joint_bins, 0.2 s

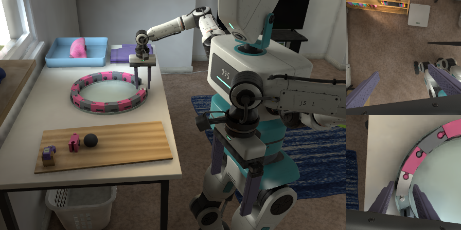R joints 68 111 -89 94 -84 70 -92, 231 -642 48, 0 0 -100, 97 -26 0, 50. L joints 2 119 16 122 124 -89 35, 320 352 276, 0 0 -100, 0 -100 0, 128. Torso joints 370. Base. Camera 663 817 821, -33 -78 -53, -93 36 3

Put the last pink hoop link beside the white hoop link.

138 126 142 135 124 151 140 99 127 129 129 128 128 129 128 255 128 128 128 128
